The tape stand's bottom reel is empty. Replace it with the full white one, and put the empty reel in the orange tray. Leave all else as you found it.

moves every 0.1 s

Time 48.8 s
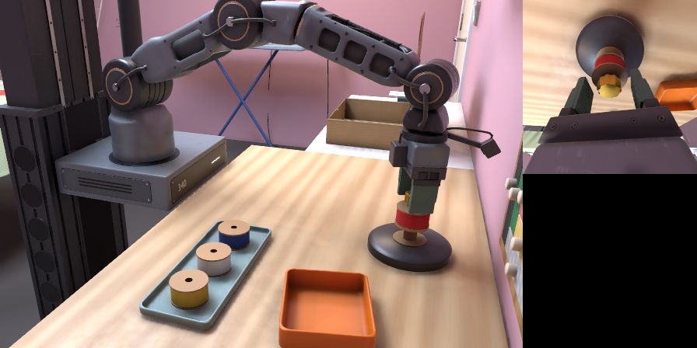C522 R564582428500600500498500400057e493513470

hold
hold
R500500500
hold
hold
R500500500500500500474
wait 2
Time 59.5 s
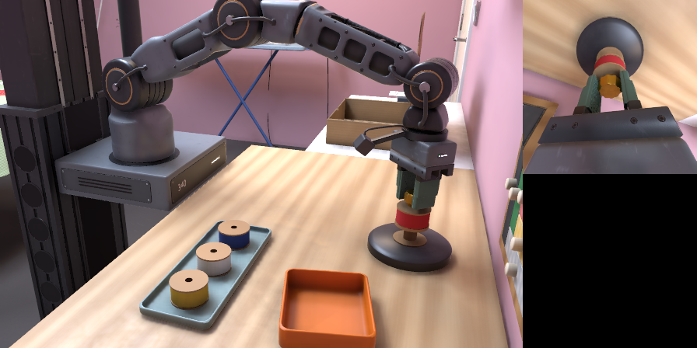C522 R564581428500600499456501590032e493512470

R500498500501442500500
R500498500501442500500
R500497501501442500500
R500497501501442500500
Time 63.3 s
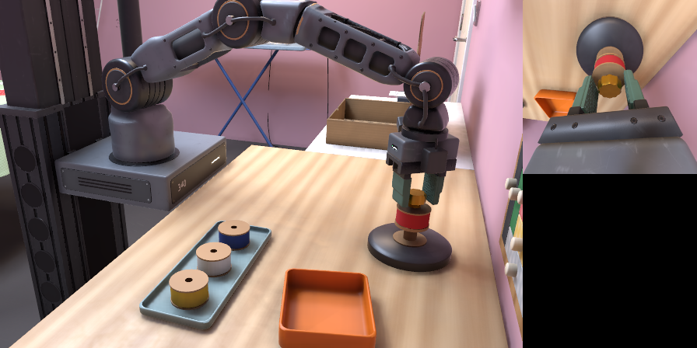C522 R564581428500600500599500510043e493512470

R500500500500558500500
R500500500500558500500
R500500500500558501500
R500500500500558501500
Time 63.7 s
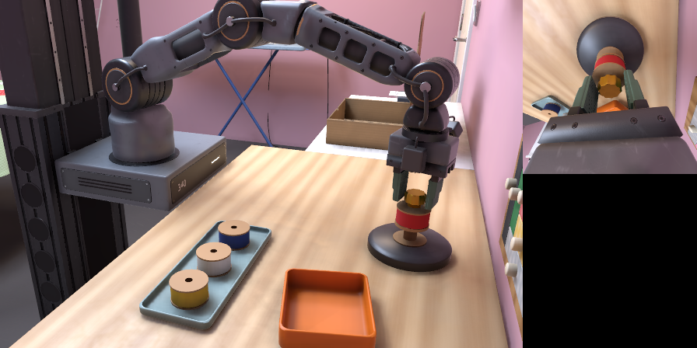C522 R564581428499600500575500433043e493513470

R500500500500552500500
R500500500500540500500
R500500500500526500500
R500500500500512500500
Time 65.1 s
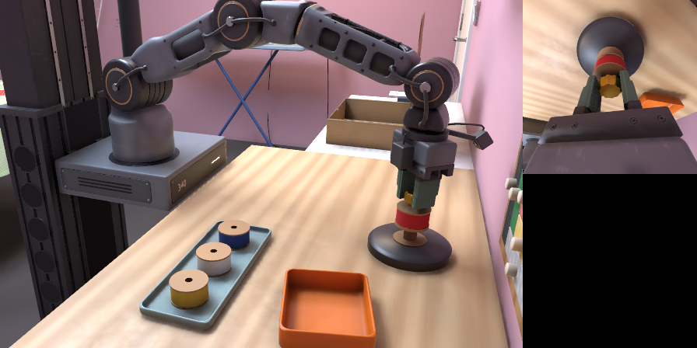C522 R564581428500600500533500405032e493513470

R500500500500477500500
R500500500500462500490
R500500500500451500500
R500500500500445500500
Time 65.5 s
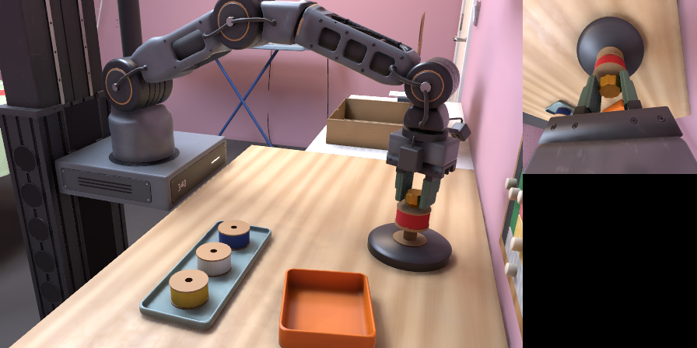C522 R564581428500600500579500438032e493513470

R500500500500443499500
R500500500500442499500
R500499500501442500500
R500499500501442500500
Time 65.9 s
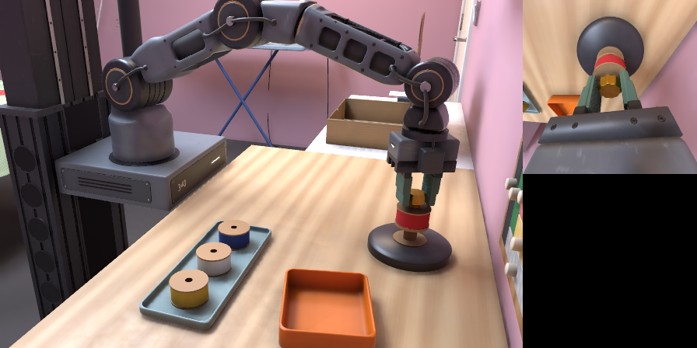C522 R564581428499600500599501516032e493512470

R500499500501442499500
R500499500501442499500
R500499500501442499500
R500499500501442499500
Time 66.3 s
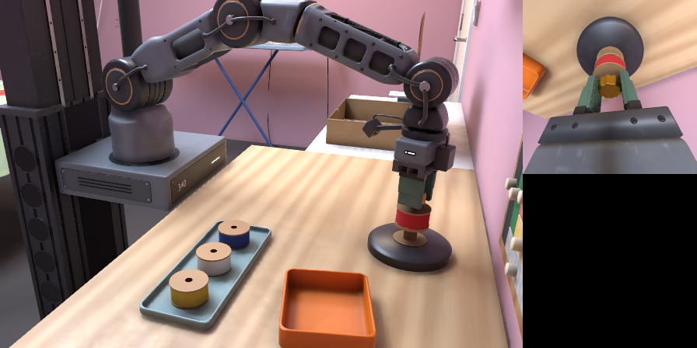C522 R564581428500600499555501584032e493512470

R500499500501442500500
R501499500501442500500
R501498500501442500500
R501498500501442500500
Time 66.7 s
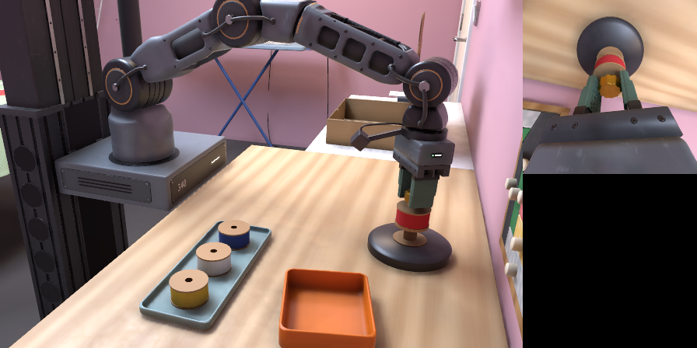C522 R564581428500600499476501597032e493512471

R500498500501442500500
R500498500501442500500
R500498501501442500500
R500498501501442501500
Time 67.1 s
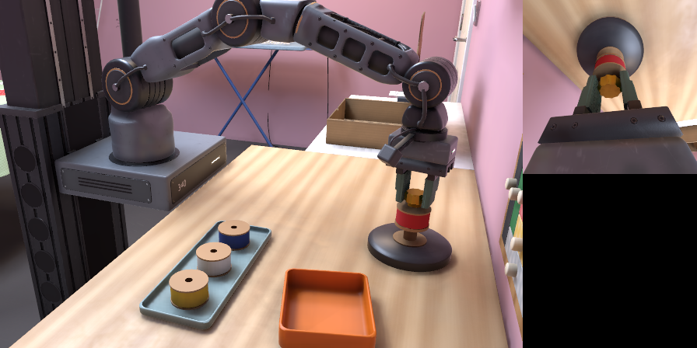C522 R564581428501600499412501548032e493511471

R500498501501442501500
R500498501501442501500
R500498501501442501500
R500497501501449501500
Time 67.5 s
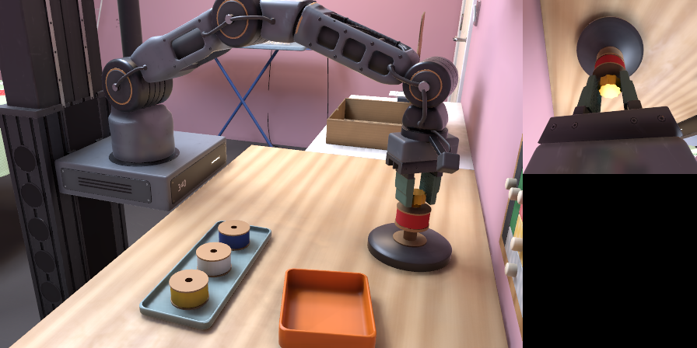C522 R564581428501600500405501468032e493512470

R500497501501459501500
R500497501500473501500
hold
R500497501500497501500
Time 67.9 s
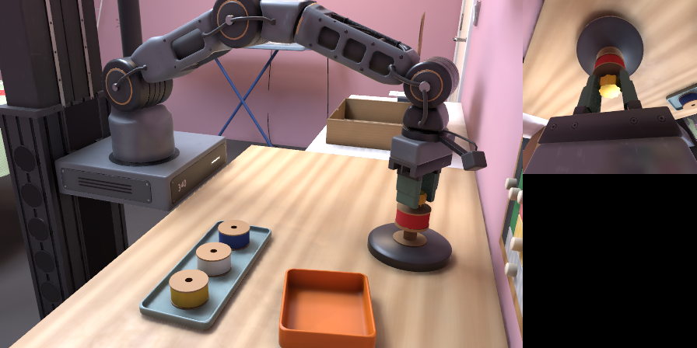C522 R564581428500600500420500440032e493512470

hold
hold
R500497501500500500511
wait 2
R500497501500501501500
hold
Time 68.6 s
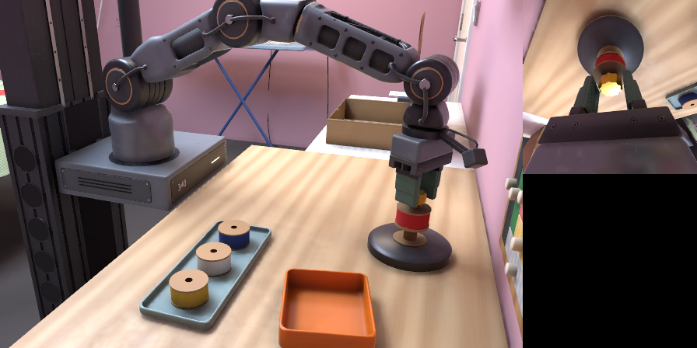C522 R564580428500600500420500440043e493512470

hold
R499502499500508500500
R499501499500522500500
R500500499500538500500
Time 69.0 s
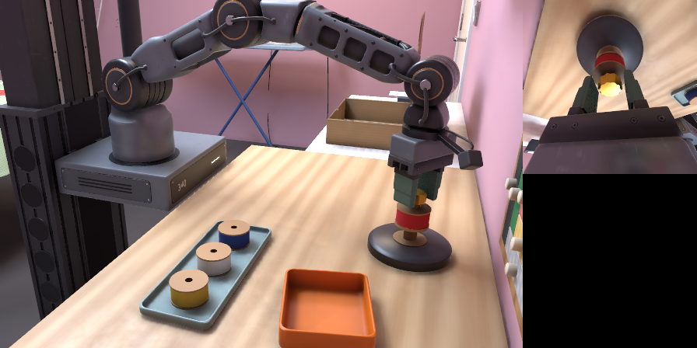C522 R564580428500600500413500451043e493512470

R500500500500550500500
R500500500500556500500
R500500500500557501500
R500500500500557501500
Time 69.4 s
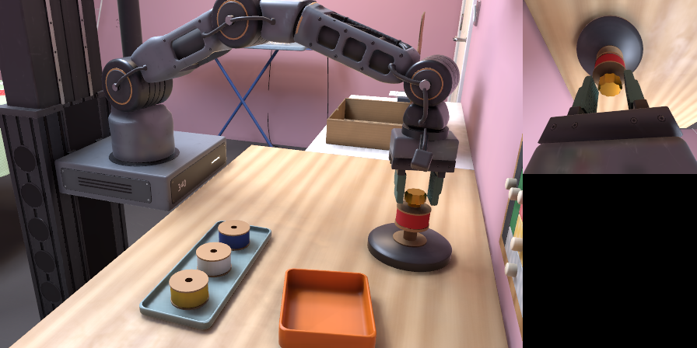C522 R564580428500600501403500525043e493512470

R500501501499558501500
R500500500499558500500
R500500500500558500500
R500500500500558500500
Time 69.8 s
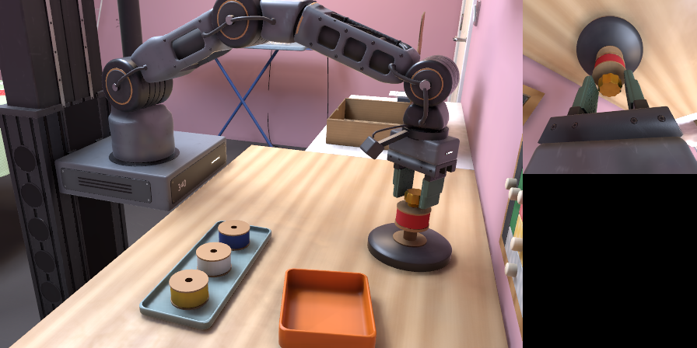C522 R564580428500600500452500588043e493512470

R500501500500558500500
R500500500500558500500
R500500500500558500500
R500500500500558501500
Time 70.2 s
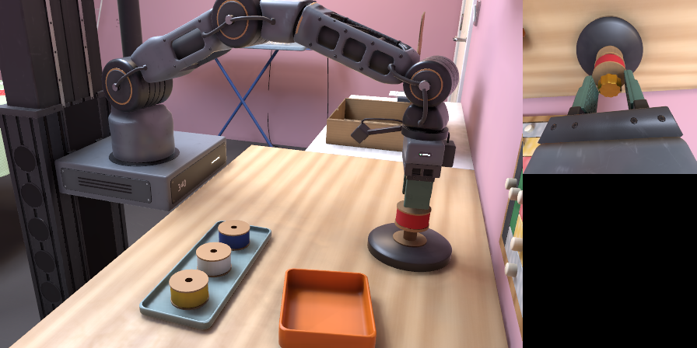C522 R564580428501600500533500595043e493512470

R500500500500558501500
R500500500500558500500
R500500500499558500500
R500500500500557500500
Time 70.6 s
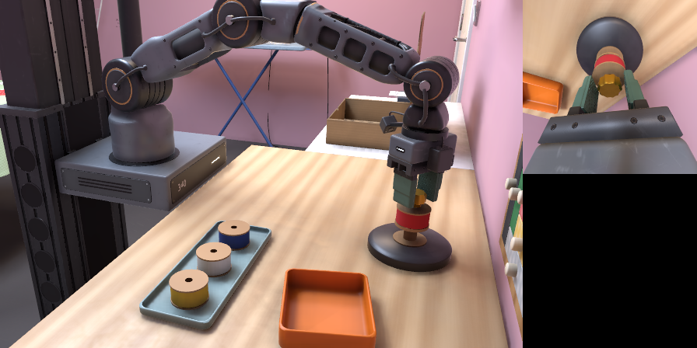C522 R564581428500600500592500540043e493512470

R500501500500557500500
R500501500500558500500
R500500500500558501500
R500500500500558501500
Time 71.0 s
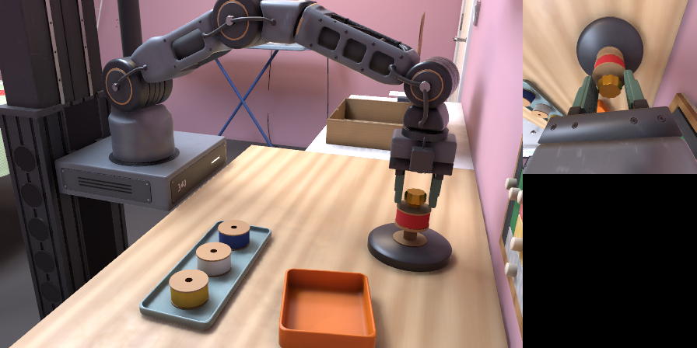C522 R564581428500600500592500460043e493512470

R500500500500558500500
R500500500499552500500
R500500500499541500500
R500500500500526500500
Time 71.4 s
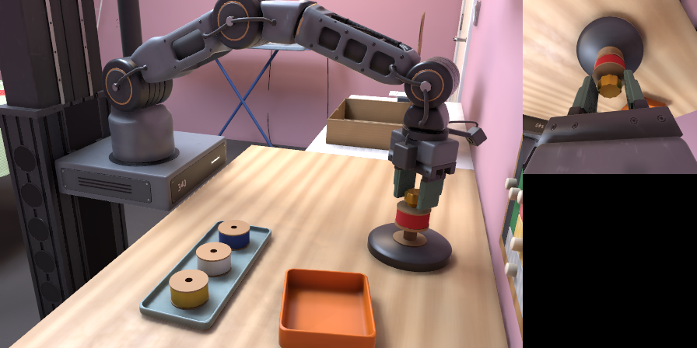C522 R564581428500600500542500409043e493512470

hold
R500500500500503500500
hold
hold
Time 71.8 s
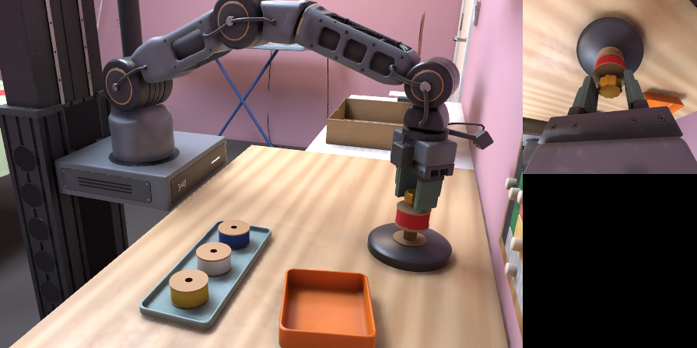C522 R564581428500600500532500405043e493512470

R500500500500499500483
hold
R500500500500500500500
hold
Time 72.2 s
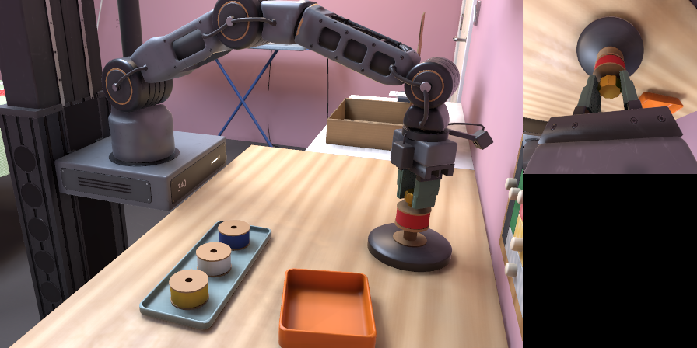C522 R564581428500600500532500405032e493512470

hold
hold
R499500500500492500500
R499499500500478500490
R500499500500463500500
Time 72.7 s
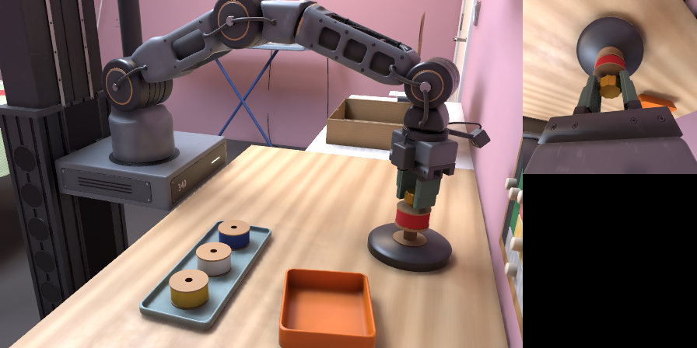C522 R564581428500600500545500410032e493512470

R500499500500451500500
R500499500500444500500
R500499500501442500500
R500499500501442500500
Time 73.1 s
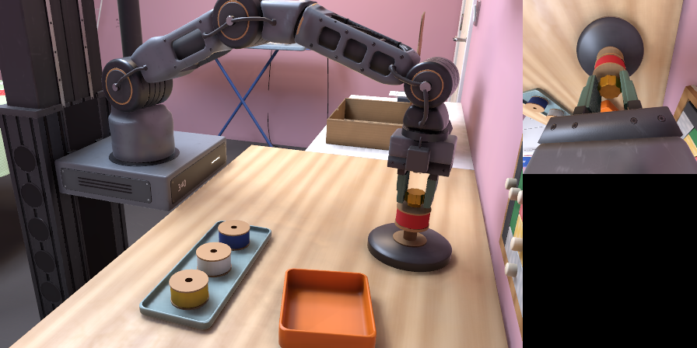C522 R564581428500600500594500465032e493512470

R500499500501442500500
R500499500501442500500
R500498500501442500500
R500498500501442500500
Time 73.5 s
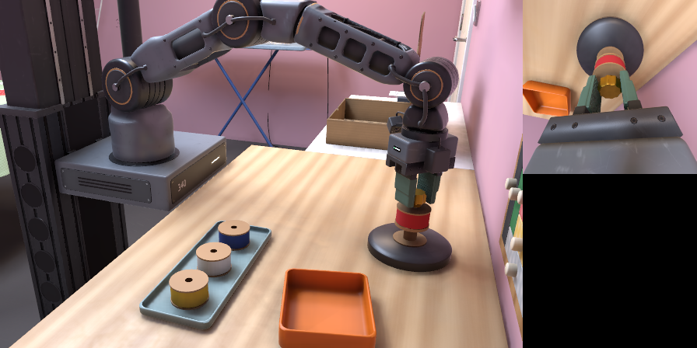C522 R564581428500600499589500546032e493512471

R500498500501442500500
R501498500501442500500
R501498500501442500500
R501498500501442499500
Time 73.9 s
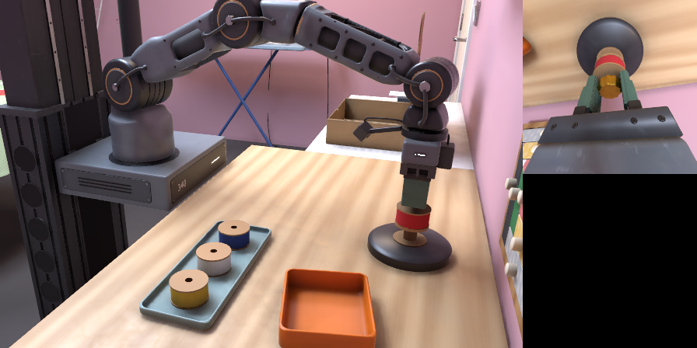C522 R564581428500600500527500596032e493512470

R501498500501442499500
R501498500501442499500
R501498500501442499500
R501497501501442500500
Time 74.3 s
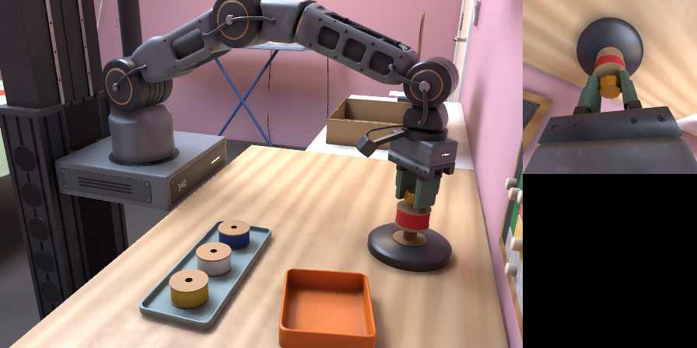C522 R564581428500600499447501585032e493512470

R501497501501442500500
R501497501501443500500
R501497501501442500500
R500497501501442500500
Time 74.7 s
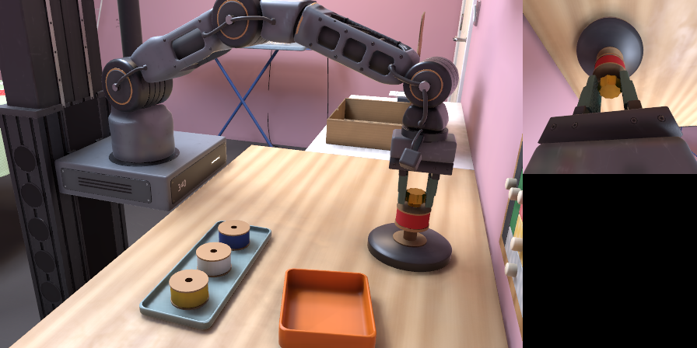C522 R564581428500600499402500519032e493512470

R501497502501442500500
R500497502501448500500
R500497502501459500500
R500497501501474501500
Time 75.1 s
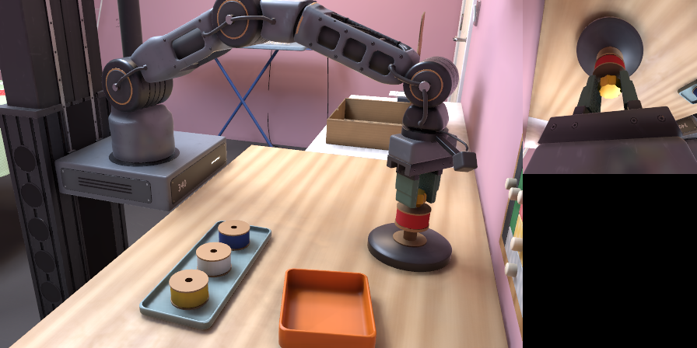C522 R564581428500600499414500449032e493512470

R500497501501488501500
hold
hold
R500497501500500500511
hold
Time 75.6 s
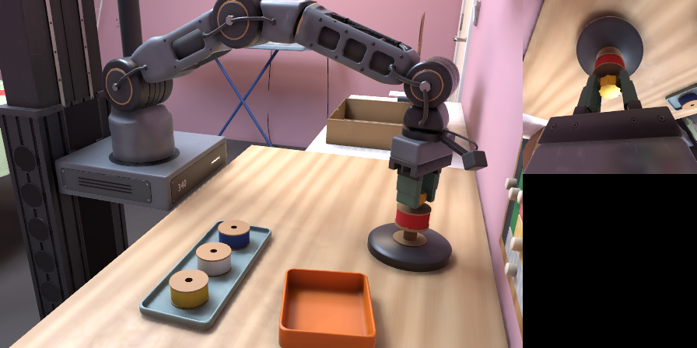C522 R564581428500600500420500440032e493512470

hold
hold
hold
hold
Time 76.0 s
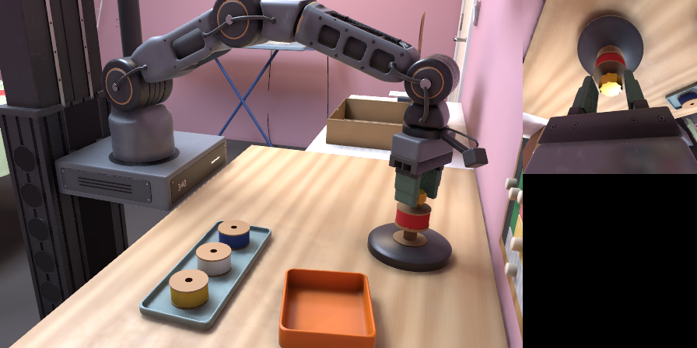C522 R564580428500600500420500440043e493512471

R499500499500503500500
R499500499500516500500
R500500500500530500500
R500501500500544500500
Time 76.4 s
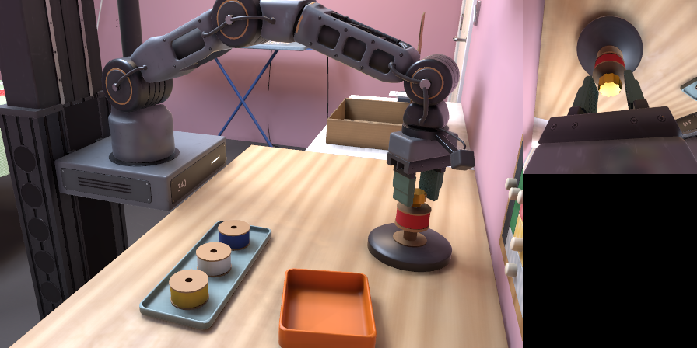C522 R564580428500600500406500465043e493512470

R500501500500553500500
R500500500500557501500
R500500500500557501500
R500500501500558500500
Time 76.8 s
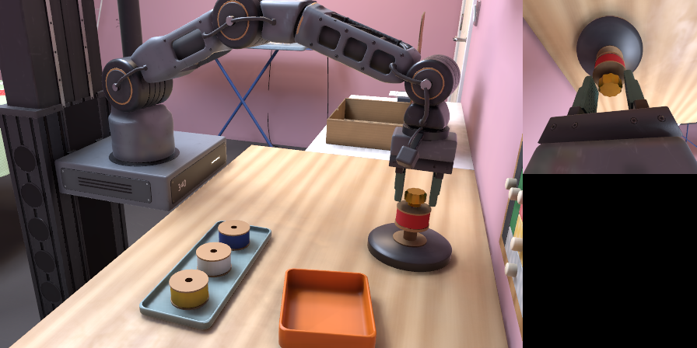C522 R564580428500600500410500544043e493512470

R500500500500558500500
R500500500500558500500
R500501500500558500500
R500500500500558500500
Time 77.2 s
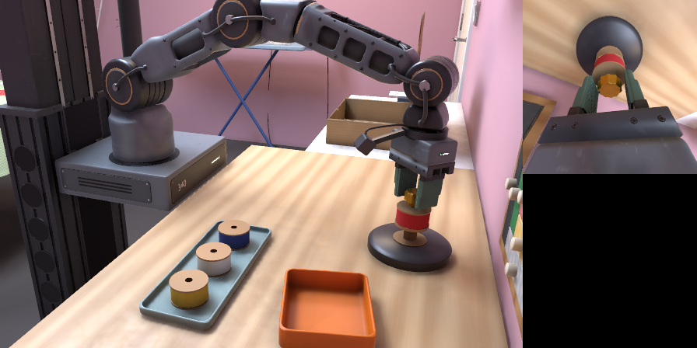C522 R564580428501600500472500596043e493512470

R500499500500558501500
R500500500500558501500
R500501500499558500500
R500500500499557500500
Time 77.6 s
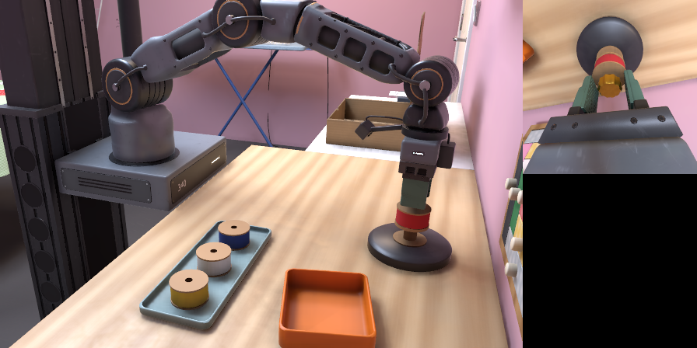C522 R564580428500600499552500586043e493512470

R500500500500557500500
R500500500500558500500
R500501500500558500500
R500500500500558500500
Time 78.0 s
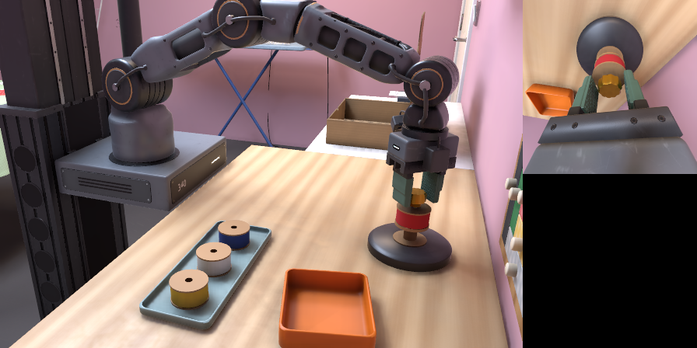C522 R564581428500600500598500520043e493512470

R500500500500558500500
R500500500500558500500
R500500500500558500500
R500500500500558500500
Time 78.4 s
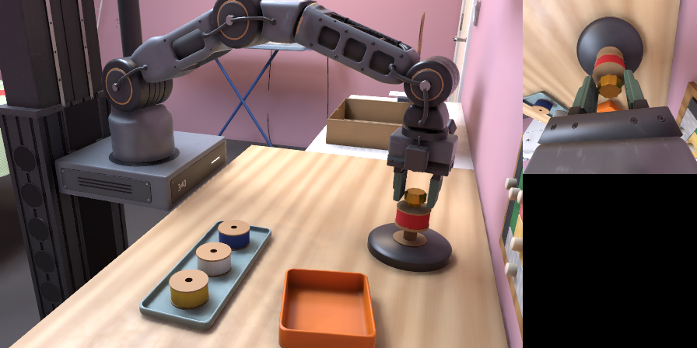C522 R564581428500600500581500442043e493512470

R500500500500556501500
R500500500500546500500
R500501500500534500500
R499500500500518500500
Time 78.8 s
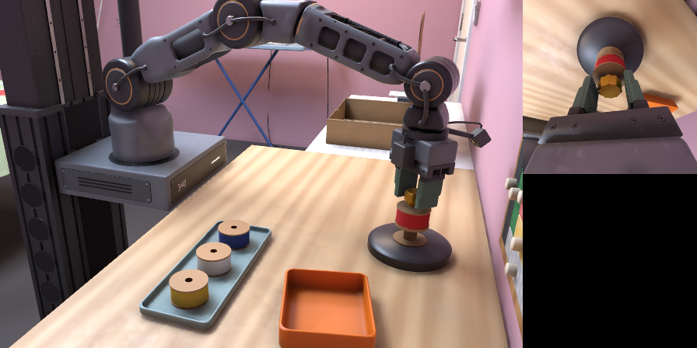C522 R564581428500600500534500406043e493512470

R500500500500507500500
hold
hold
R500500500500499500483
hold
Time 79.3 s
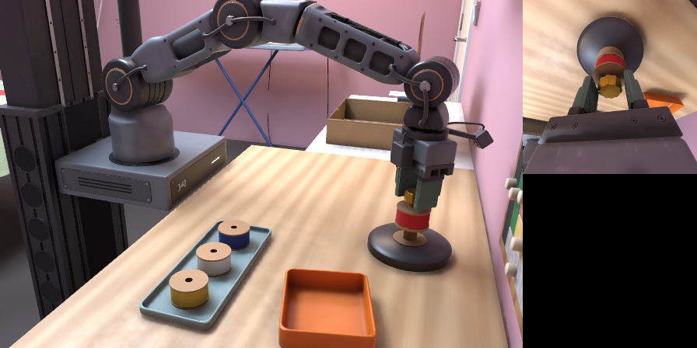C522 R564581428500600500532500405043e493512470

hold
hold
hold
hold
R500500500500498500500
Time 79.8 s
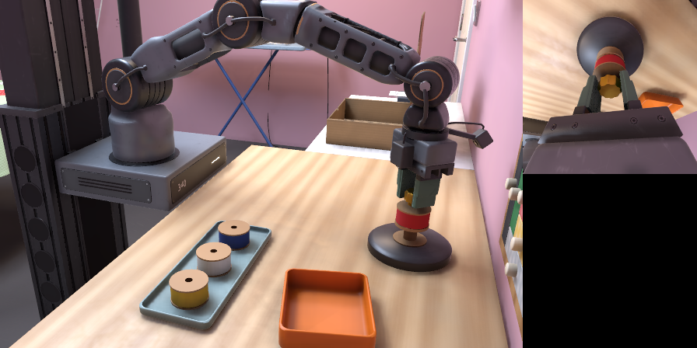C522 R564581428500600500532500405032e493512470

R500500500500485500490
R500500500500470500500
R500500500500456500500
R500500500500447500500
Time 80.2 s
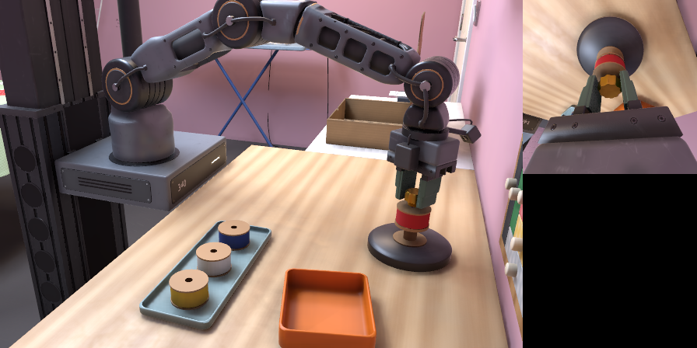C522 R564581428500600500565500424032e493512470

R500500500500443500500
R500499500500442500500
R500499500500442500500
R500499500501442500500
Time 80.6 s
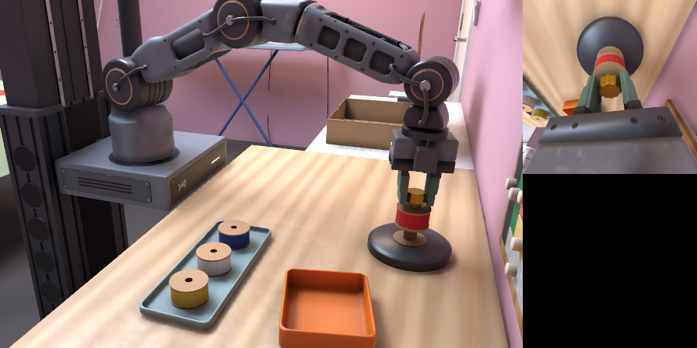C522 R564581428500600499600500496032e493512470

R500499500501443500500
R500499500501443500500
R500499500501442500500
R500499500501442500500
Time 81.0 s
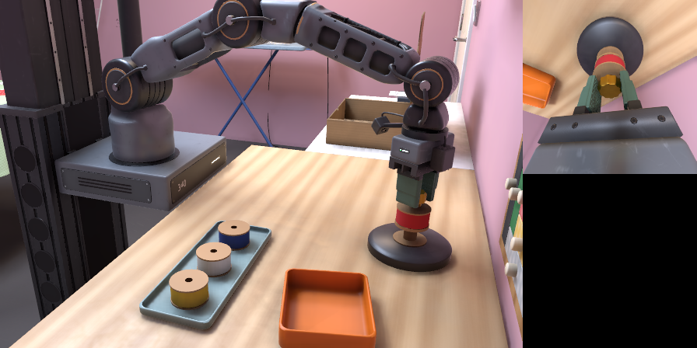C522 R564581428500600500571500570032e493512470

R500499500501442499500
R500498500501442499500
R501498500501442500500
R501498500501442500500
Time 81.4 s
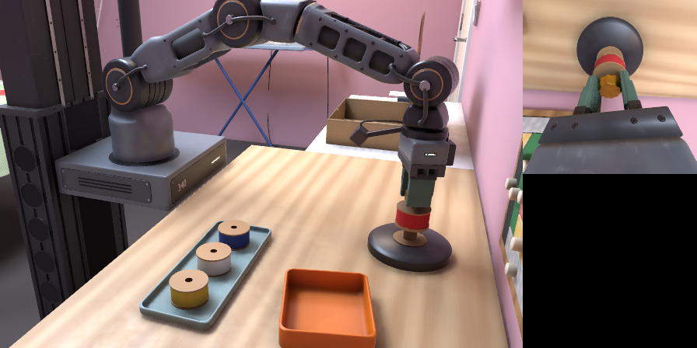C522 R564581428500600499496501600032e493512470

R501498500501442499500
R501498500501442499500
R500498500501442500500
R500498501501442500500
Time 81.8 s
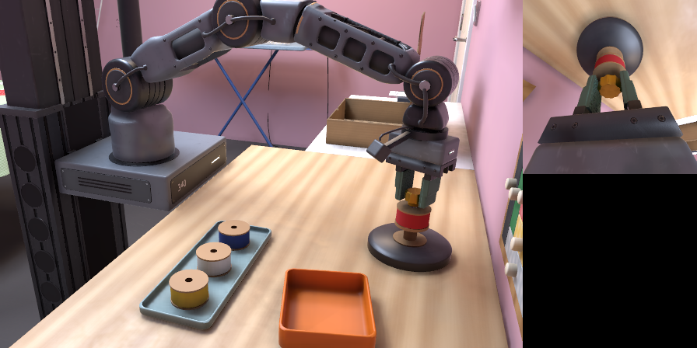C522 R564580428500600499424501565032e493512470

R500498501501442500500
R500497501501442500500
R500497501501442500500
R500497501501444500500
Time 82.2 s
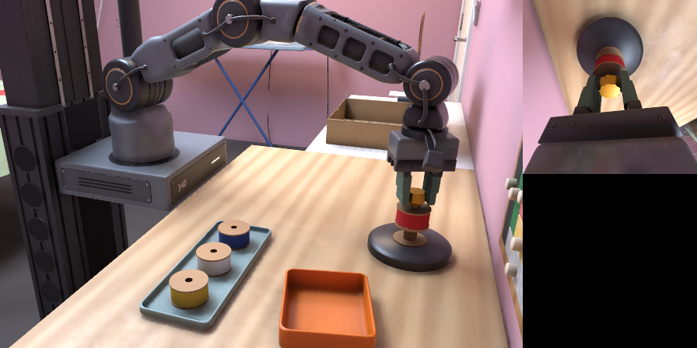C522 R564580428500600499401500488032e493512471

R500497501501453500500
R500497501501466501500
R500500501500481500500
R500501500500493500500
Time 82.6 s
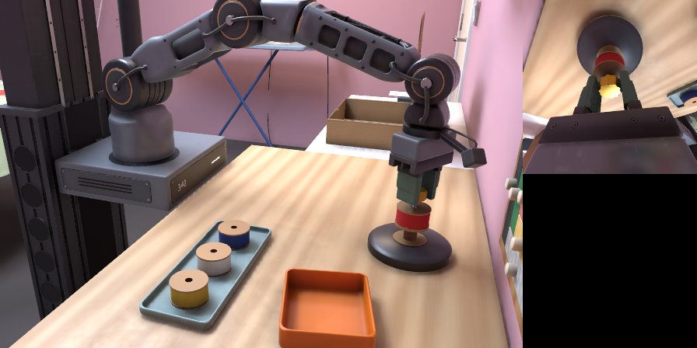C522 R564580428500600500419500441032e493512470

hold
hold
R500488500
R500477501500504500500
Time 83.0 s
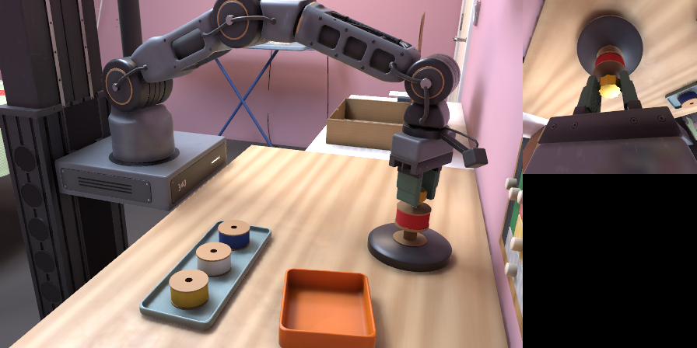C522 R564579428500600500420500440032e493512470

R501478503500522500500
R503489507500542500500
R506502515500553500500
R508511522500555500500
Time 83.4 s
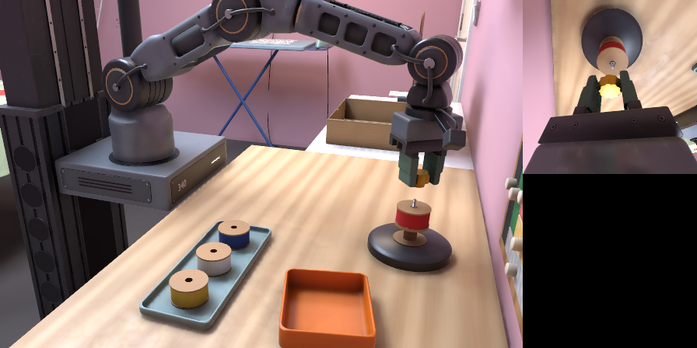C522 R565573431500600500401500485032e493509472

R510518527500554501500
R512521529500553501500
R511522528500554500500
R510522527500555500500
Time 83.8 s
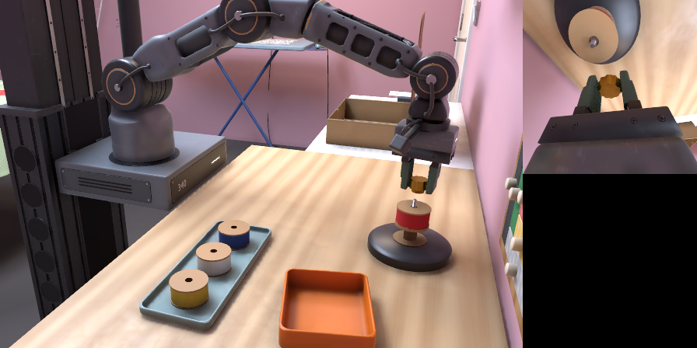C522 R570582443500600500419500558032e496511477

R510522527500555500500
R510524527500555500500
R509525523500556500500
R507525518500556500500
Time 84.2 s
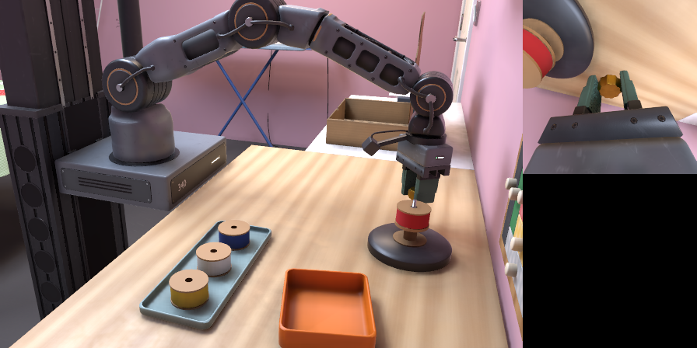C522 R574592453500600500484500599032e499514481

R505525512500555501500
R503523508500551500500
R501519503500533500500
R500513501500513500500
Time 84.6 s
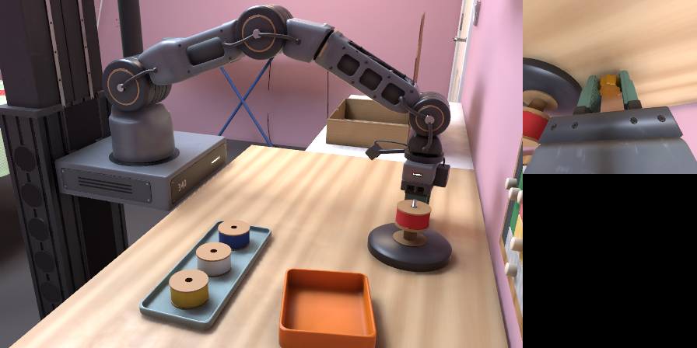C522 R576601457500600500549500587032e502519482

R500507500
hold
R500501500500500500500
hold
R500501500500500500540
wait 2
